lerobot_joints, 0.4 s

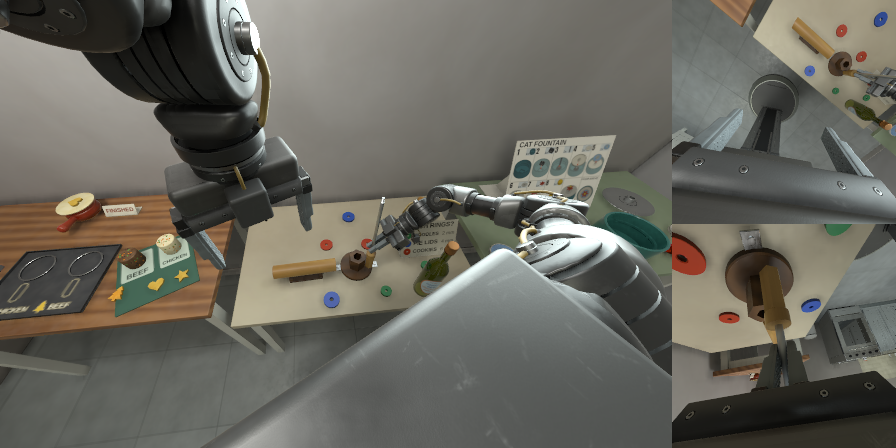R joints 21 64 -44 90 -49 22 24, 430 -366 832, 19 74 -65, -97 26 1, 10. L joints 134 -3 -84 112 -73 41 -146, 315 -44 1251, 0 0 -100, 0 -100 0, 110. Torso joints 803. Base. Camera 117 -40 1493, 55 -32 -77, -50 -86 0
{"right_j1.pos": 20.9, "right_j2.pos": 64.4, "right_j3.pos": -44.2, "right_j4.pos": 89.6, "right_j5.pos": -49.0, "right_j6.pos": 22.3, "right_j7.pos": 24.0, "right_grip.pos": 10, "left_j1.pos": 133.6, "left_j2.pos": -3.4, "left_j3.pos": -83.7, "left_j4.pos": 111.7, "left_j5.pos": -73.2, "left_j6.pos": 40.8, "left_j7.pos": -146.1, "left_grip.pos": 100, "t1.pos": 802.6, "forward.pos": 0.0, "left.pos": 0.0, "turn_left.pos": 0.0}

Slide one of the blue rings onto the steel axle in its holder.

{"right_j1.pos": 21.3, "right_j2.pos": 69.2, "right_j3.pos": -40.6, "right_j4.pos": 97.5, "right_j5.pos": -50.1, "right_j6.pos": 22.3, "right_j7.pos": 30.6, "right_grip.pos": 1, "left_j1.pos": 133.6, "left_j2.pos": -3.4, "left_j3.pos": -83.7, "left_j4.pos": 111.7, "left_j5.pos": -73.2, "left_j6.pos": 40.8, "left_j7.pos": -146.0, "left_grip.pos": 100, "t1.pos": 802.7, "forward.pos": 0.0, "left.pos": 0.0, "turn_left.pos": 0.0}
